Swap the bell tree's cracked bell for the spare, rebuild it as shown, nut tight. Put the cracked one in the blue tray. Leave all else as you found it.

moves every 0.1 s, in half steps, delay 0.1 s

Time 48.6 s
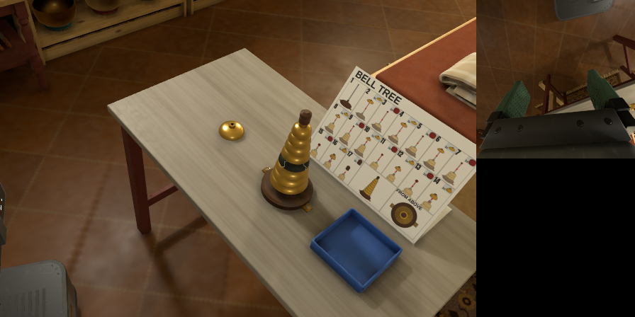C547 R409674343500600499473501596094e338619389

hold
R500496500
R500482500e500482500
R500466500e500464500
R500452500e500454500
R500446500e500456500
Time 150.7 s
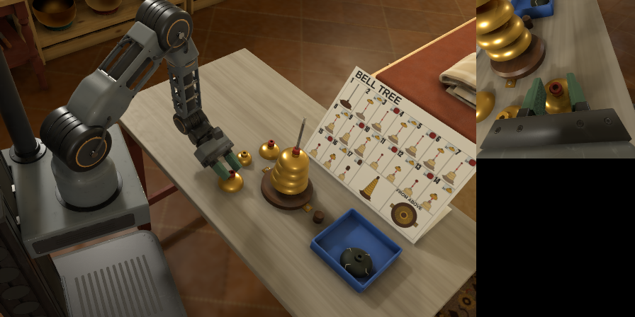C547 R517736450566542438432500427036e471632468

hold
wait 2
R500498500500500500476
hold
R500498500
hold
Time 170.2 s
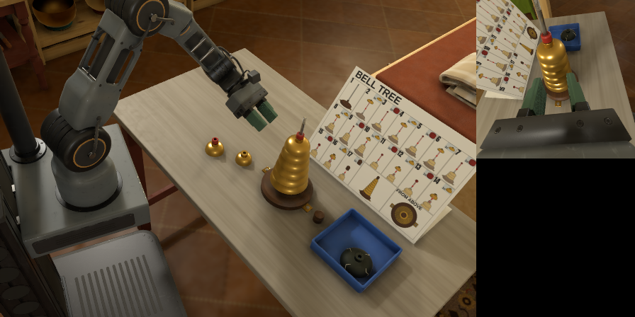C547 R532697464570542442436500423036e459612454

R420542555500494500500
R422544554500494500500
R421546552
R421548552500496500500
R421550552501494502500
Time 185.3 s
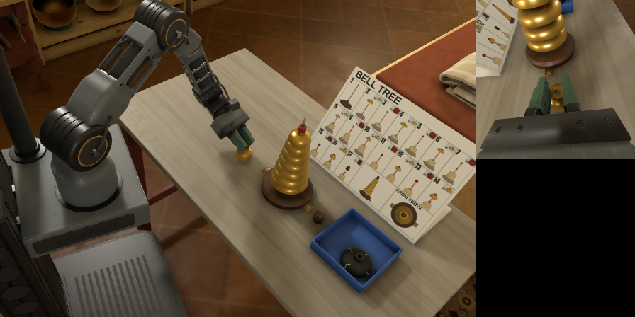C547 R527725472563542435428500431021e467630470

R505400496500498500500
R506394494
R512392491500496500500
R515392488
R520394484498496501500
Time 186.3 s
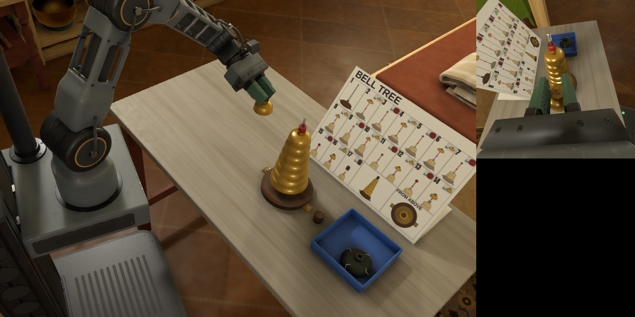C547 R537673464567543439432500426021e452605444

R562434448500496500500
R566442446499496498500
R562454448499496498500
R553470453
R541494466
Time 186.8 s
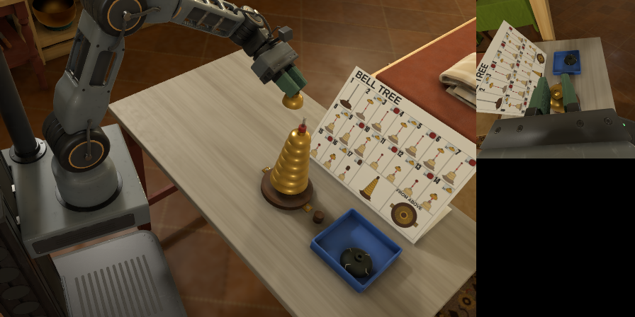C547 R552658451568542441435500424021e453604437

R528516477
R515538488
R504550494
R500548500
R500536500
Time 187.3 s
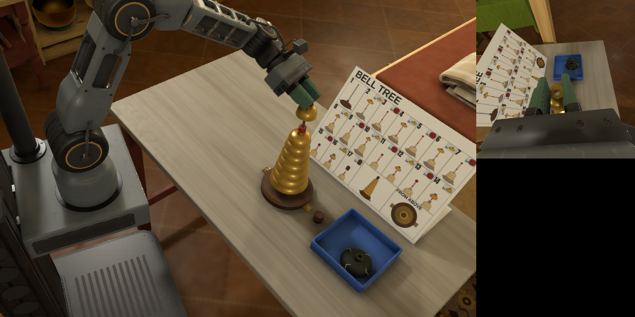C547 R557665446569542441435500424021e458606438

R498520501
hold
hold
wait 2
R502500499
R502504499
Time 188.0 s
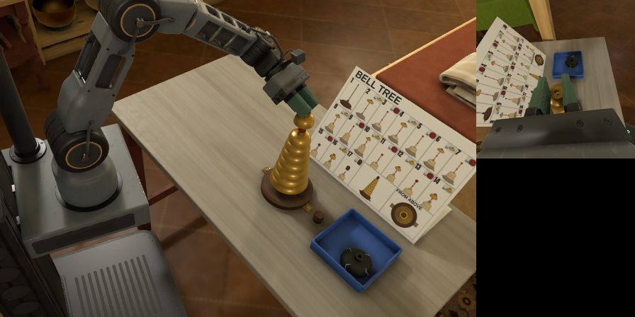C547 R557668446569542441435500424021e459606439

R502508499
R500510500
R499510498
R500512500
R500514500
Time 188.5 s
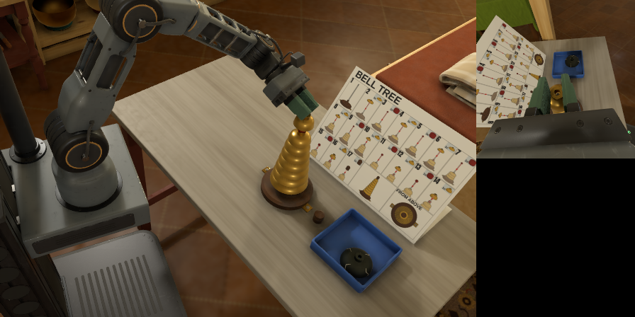C547 R557671446569542441435500424021e460607440

R500512500
R500510500
R500510500
R500510500
R500510500
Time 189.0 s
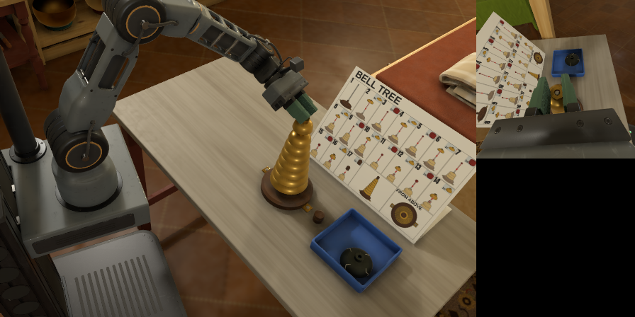C547 R558674446569542441435500424021e461608440

R500512500
R500512500
R499512498
R499510498
R500506500
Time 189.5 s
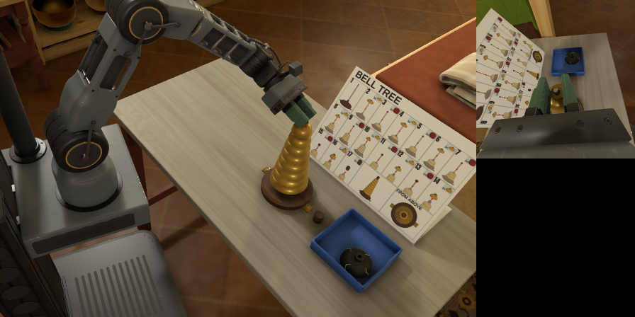C547 R557677446569542441435500424021e462609441

hold
hold
R500500500500500500515
hold
hold
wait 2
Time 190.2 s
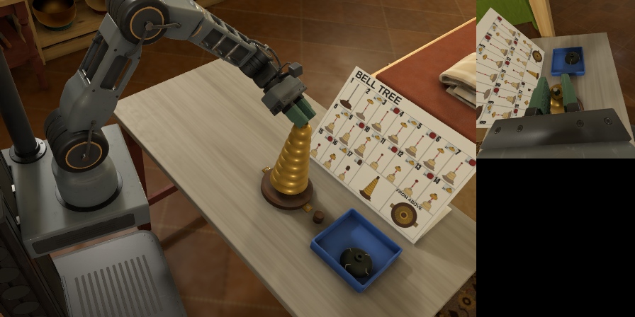C547 R557677446569542441435500424029e462609441

hold
hold
hold
R490494508
R481486513
R482468509500500500503
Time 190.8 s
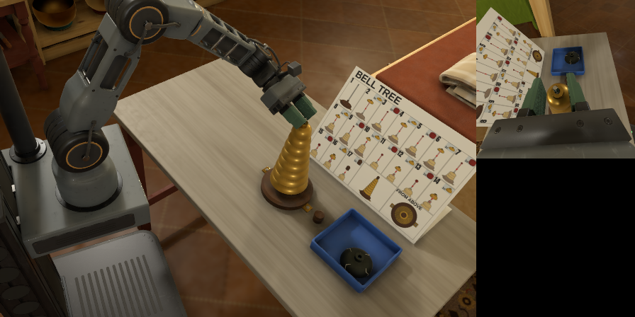C547 R556676448569542441435500424036e461608441

R496454495
R521450471503500503500
R543458448507500508500
R558480432514502516500
R562508426521502522500
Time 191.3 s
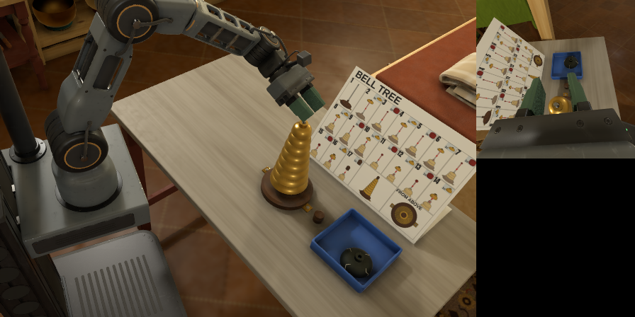C547 R562666439566549443434500425039e459606436

R558542432527504528500
R551566441533504533500
R539588456536504536500
R528598466540504539500
R517606477540504541500
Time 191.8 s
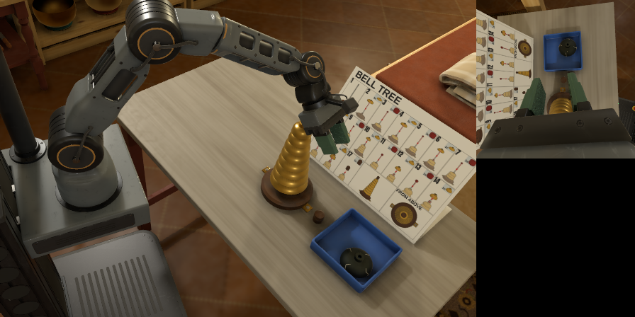C547 R574684425544581460431501428039e474614430

R512608485540504541500
R505608492538506539500
R504608494537506538500
R501608497533504533500
R499606498527504528500
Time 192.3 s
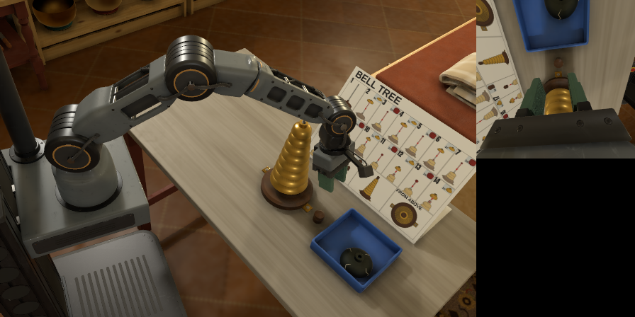C547 R576712422511599489427501431039e492632424

R498596501520502520500
R498584501513502512500
R500564500506502506500
R500544500
R500522500502500499500
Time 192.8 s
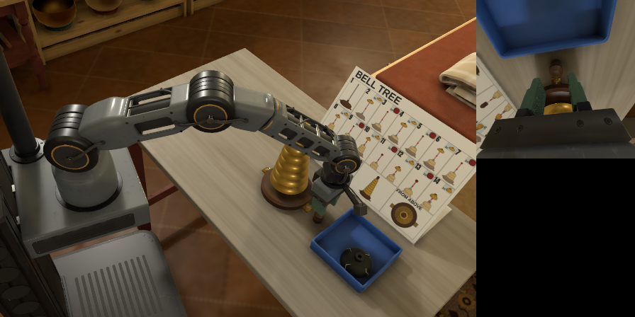C547 R576731422500600500426499433039e499646421

hold
hold
hold
R500510500
R500522500
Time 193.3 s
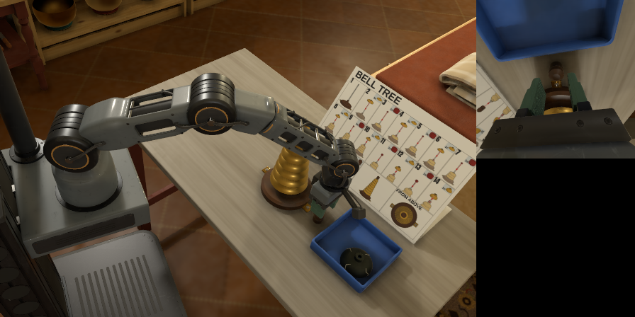C547 R575733422500600500426500432039e499646421

R500538500
R497546499
R497542499
R500532500
R500516500
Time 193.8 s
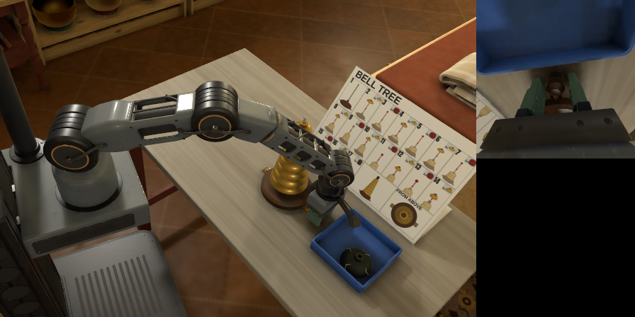C547 R575742422500600500426500432039e501652421

hold
hold
hold
R500500500500500500480
hold
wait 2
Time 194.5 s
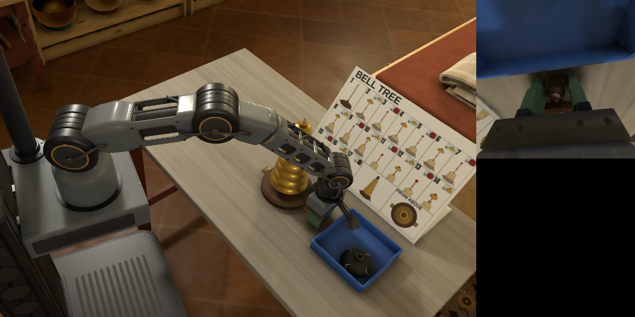C547 R575743422500600500426500432035e501652421

hold
hold
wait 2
R500486500
R500466500
R501442502
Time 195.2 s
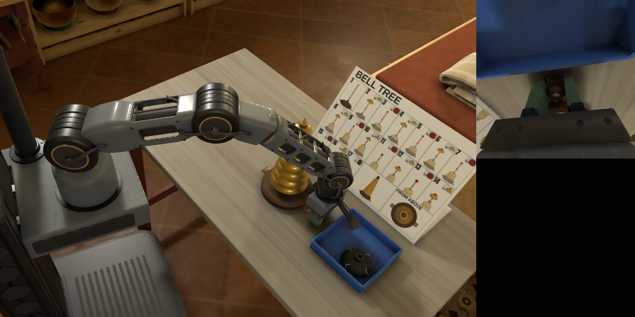C547 R575741422500600500426500432028e501650421

R499424503500498500500
R498408505500492500500
R496398506499486503500
R495392508499478503500
R493392509500474500500
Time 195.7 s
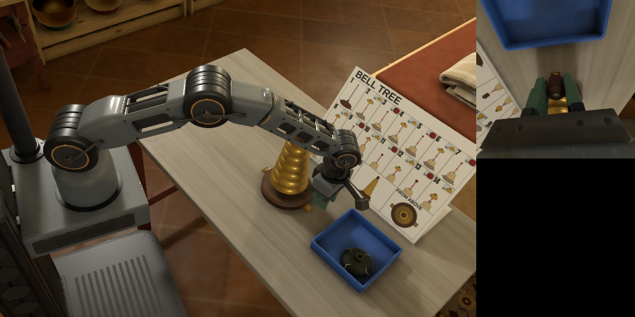C547 R575719423500600500431500427028e495637422

R490394512502468499500
R487394517500466500500
R487396522500462500500
R482396526501462502500
R477400530501462502500
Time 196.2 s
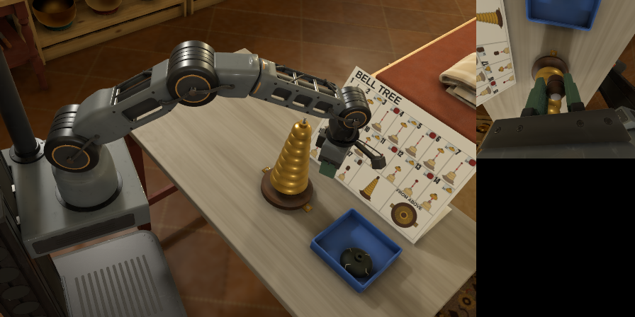C547 R571692427500600500456500410028e487626424

R473402536500462500500
R467408544500464500500
R461416550500468500500
R455434557501476502500
R454454559501482502500
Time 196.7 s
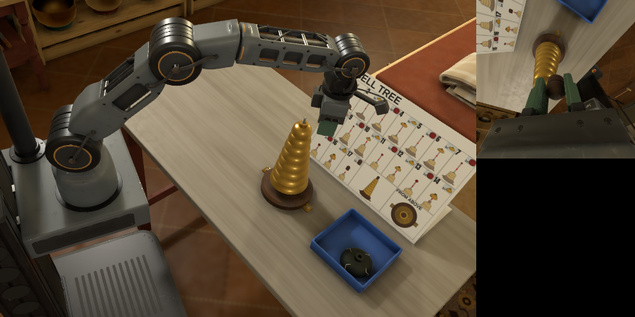C547 R563668438500600500486500401028e478617428

R463488550500486500500
R473514536500492500500
R487530517
R496532508501498502500
R500522500
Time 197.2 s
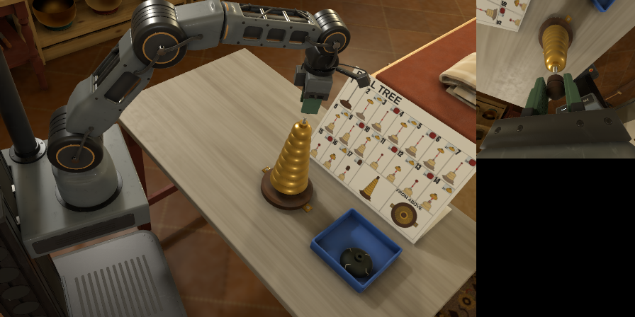C547 R556668448500600500494500400028e473613430

R500508500500500500500
hold
R500500500
hold
R501504497
R501508497
